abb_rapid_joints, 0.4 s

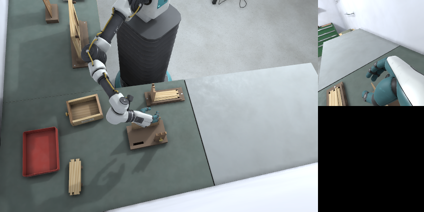R joints 12 67 77 121 -71 -10, 442 -444 1004, -8 76 -64, 99 14 3, 30, tips 15 24 125, 24 69 126, 6 69 125, -10 41 66, -22 39 59. Torso joints 383. Base. Camera 672 -819 2078, -19 36 -91, 72 68 11
MoveAbsJ [12.0,66.8,76.7,121.0,-71.2,-10.5], vmax, fine, tool0;
g_MoveTo 30.0;
Set_thumb [15.2,24.1,124.6];
Set_index [24.0,68.9,125.5];
Set_middle [5.8,69.1,125.5];
Set_ring [-9.8,40.8,65.5];
Set_little [-21.7,39.3,59.1];
Set_torso [382.7];
Set_base [0.0,0.0,0.0];

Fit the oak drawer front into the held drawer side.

MoveAbsJ [7.8,68.4,75.3,121.2,-55.6,-2.9], vmax, fine, tool0;
Set_thumb [15.2,23.6,124.2];
Set_ring [-9.8,40.8,65.7];
Set_little [-21.5,39.3,59.1];
